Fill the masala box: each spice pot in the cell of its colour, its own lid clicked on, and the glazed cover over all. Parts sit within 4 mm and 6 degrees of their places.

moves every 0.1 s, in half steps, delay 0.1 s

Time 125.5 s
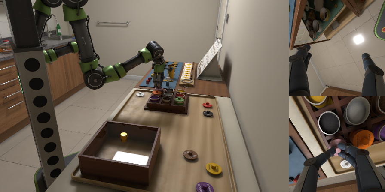C524 R524607535502600500453501412003t500490645i512510646m488509646e440580490 L412614609547582532432557453126t500575645i512426647m488426647e328569551

R499522498
R499516498t500506498i500495499m500496499
R499508498t500502500i500498500m500499500
R499502498t500499500i500501500m500501500
R499500498t500498500i500502500m500502500
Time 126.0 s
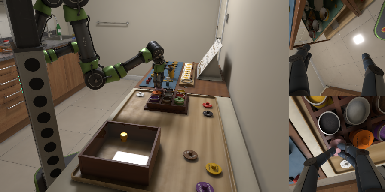C524 R524607535501600500453500412003t500490645i512510646m488509646e440580490 L412614609547582532432557453126t500575645i512426647m488426647e328569551

R499496498t500496500i500503500m500503500
R498494499t500497500
R498488499i500502500m500502500
R498478499
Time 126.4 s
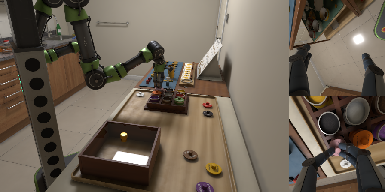C524 R524607535500600500453500412009t500486645i512513646m488512646e440580490 L413614609547582532432557453126t500575645i512426647m488426647e328569551

R496468499
R478460504t500499500i500501500m500501500
R457456510m500502500
R426464519t500498501m500502501
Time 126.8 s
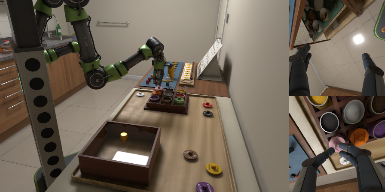C524 R522602536500600500453500412011t500486645i512514646m488513646e441580491 L413614609547582532432557453126t500575645i512426647m488426647e328569551

R403478524t500496501i500504501m500505501
R389492528t500496501
R389504528501502502500t500495500i500505500m500505500
R407518523t500495500i500505500m500504500
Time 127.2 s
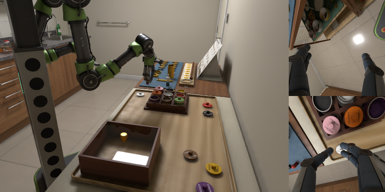C524 R507598540501600500453500412018t500482646i512517647m488517647e432581488 L412614609547582532432557453126t500575645i512426647m488426647e328569551

R428530517i500503500
R457536510t500496500i500504500m500504500
R478534504
R492528500
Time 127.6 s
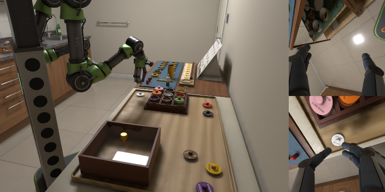C524 R496603542500600500452500412027t500477646i512521647m488521647e423581482 L412614609547582532432557453126t500575645i512426647m488426647e328569551

R498518501
R500510500
R500504500
hold
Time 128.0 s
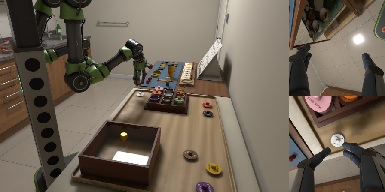C524 R495606543500600500452500412030t500476646i512523647m488523647e421581481 L412614609547582532432557453126t500575645i512426647m488426647e328569551

hold
R499516498t500501500i500499500m500499500
R499534498t500504499i500497499m500497499
R499554498t500503500i500497500m500496500
R500560500m500498500
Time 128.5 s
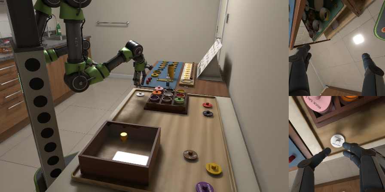C524 R496608543500600500452500412028t500477645i512522647m488522647e420581480 L412614609547582532432557453126t500575645i512426647m488426647e328569551

R500558500t500505499i500496499m500496499
R500548500t500504500i500495500m500495500
R499532498t500504500
R499518498t500503501i500497501
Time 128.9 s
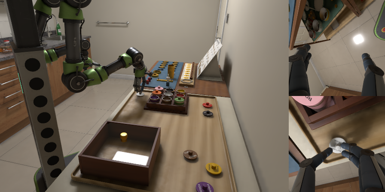C524 R496618543499600500452500412019t500482645i512518646m488518646e418580479 L412614609547582532432557453126t500575645i512426647m488426647e328569551

Rt500504500i500496500m500496500
Rt500504500i500495500m500495500
Rt500505500i500495500
Rt500504500i500495500m500495500
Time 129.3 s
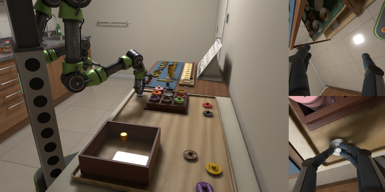C524 R496620543500600500452500412012t500485645i512514647m488513646e418580479 L412614609547582532432557453126t500575645i512426647m488426647e328569551

Rt500504500i500501500m500498500
Rm500501500
R500496500t500503499i500497499m500498499
R500482500t500505498i500493498m500495498
R501454498t500507497i500490497m500492497
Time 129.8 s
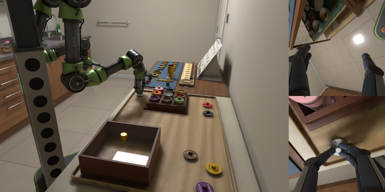C524 R496620543500600500452500412007t500489646i512513647m488512647e418580479 L412614609547582532432557453126t500575645i512426647m488426647e328569551

R509420493499502498500i500492497
R523400485500508500500t500508497
R542394471500514500500i500494498
R565404457500522500500
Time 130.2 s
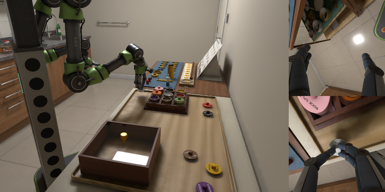C524 R497609542500600500451500413004t500489645i512510646m488510646e420581481 L412614609547582532432557453126t500575645i512426647m488426647e328569551

R584422445500528500500
R598442435498532501500
R605458430498534501500
R606470428498534501500
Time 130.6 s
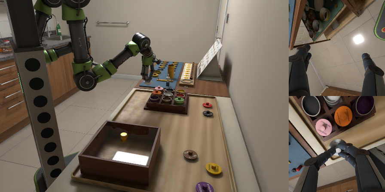C524 R510595534500600501439500421004t500490645i512511646m488510646e431581487 L412614609547582532432557453126t500575645i512426647m488426647e328569551

R605478430500534500500
R594488436499530498500
R578500446499526498500
R555514461499518498500
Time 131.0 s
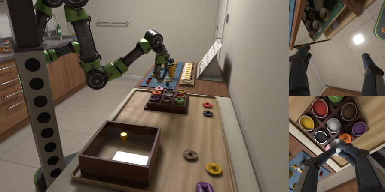C524 R527591522499600501425500434004t500490645i512511646m488510646e443580490 L413614609547582532432557453126t500575645i512426647m488426647e328569551

R529526479
R510528491
R499522498
R498512501
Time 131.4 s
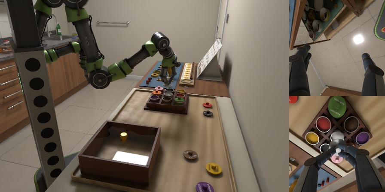C524 R535595517500600500420500440004t500490645i512511646m488510646e446579490 L413614609547582532432557453126t500575645i512426647m488426647e328569551

R498506501
hold
hold
hold
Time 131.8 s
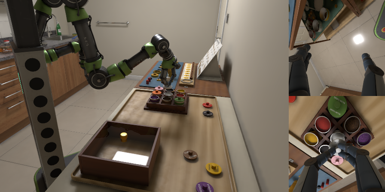C524 R535597517500600500420500440004t500490645i512511646m488510646e445580490 L413614609547582532432557453126t500575645i512426647m488426647e328569551

R503508495
R505518490
R509532487
R509540487
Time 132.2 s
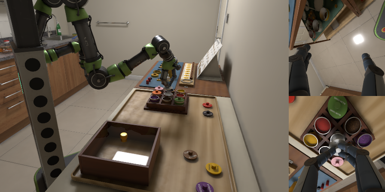C524 R535599517500600500420500440004t500490645i512511646m488510646e445580490 L413614609547582532432557453126t500575645i512426647m488426647e328569551

R504540491
R501536496
R498530499
R498524499
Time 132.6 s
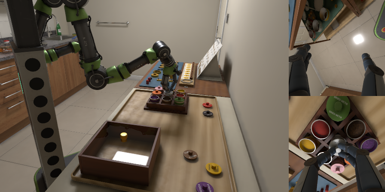C524 R536605515500600500420500440004t500490645i512511646m488510646e443580489 L413614609547582532432557453126t500575645i512426647m488426647e328569551

R498522499
R498520499
R498528499
R498534499
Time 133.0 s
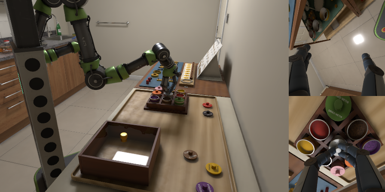C524 R536607515501600500420501440003t500490645i512511646m488510646e442580489 L412614609547582532432557453126t500575645i512426647m488426647e328569551

R499534498499502502500
hold
R498532499
hold
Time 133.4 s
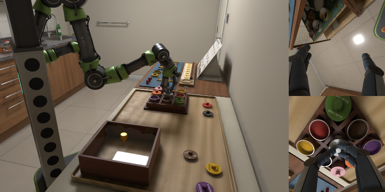C524 R536607515502600500420502441003t500490644i512511646m488510646e442580489 L412614609547582532432557453126t500575645i512426647m488426647e328569551

hold
R498526499
R498518499t500505498i500495499m500495499
R498512499t500502500i500498500m500498500
R498506499t500499500i500501500m500501500
R498502499t500498500i500502500m500503500
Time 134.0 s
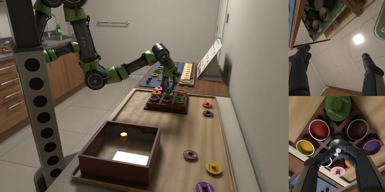C524 R536607515501600500420501441003t500490644i512511646m488510646e442580489 L412614609547582532432557453126t500575645i512426647m488426647e328569551

R498498499t500497500i500503500m500503500
R498496501
R498490501m500502500
R499476498
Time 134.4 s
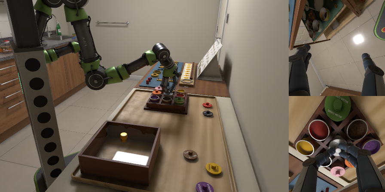C524 R536607515500600500420500441008t500488644i512513646m488512646e442580489 L413614609547582532432557453126t500575645i512426647m488426647e328569551

R500462492m500501500
R501454468500504500500t500499500
R501456439500510500500t500495501i500504501m500504501
R506466405500518500500t500494501
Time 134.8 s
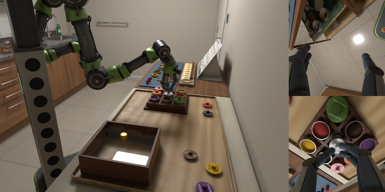C524 R537602514500600500419500441010t500487644i512514646m488513646e444580489 L413614609547582532432557453126t500575645i512426647m488426647e328569551

R507478379500522500500t500494501i500505501m500505501
R510490366500524500500t500494500i500505500m500505500
R508496360500524500500t500496500
R508498360500526500500t500496500i500505500m500505500
